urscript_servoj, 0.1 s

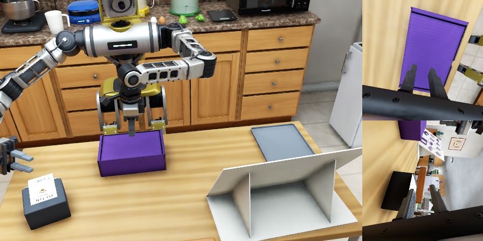R joints 37 58 -41 62 -24 68 -28, 537 -328 111, 46 88 -9, -23 22 95, 30. L joints 89 16 -81 85 -90 95 -22, 464 14 155, 0 -7 -100, -100 1 0, 26. Torso joints 389. Base. Camera 1408 75 840, -81 10 -57, 13 99 -3
servoj([0.6399, 1.0066, -0.7126, 1.0772, -0.4220, 1.1789, -0.4899]) # right
rq_move(185) # right
servoj([1.5515, 0.2820, -1.4113, 1.4794, -1.5751, 1.6557, -0.3823]) # left
rq_move(194) # left
set_torso([0.389])
set_base([0.000, 0.000, 0.0000])

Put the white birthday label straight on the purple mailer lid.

servoj([0.6865, 0.9504, -0.7525, 0.9458, -0.4182, 1.2401, -0.3748]) # right
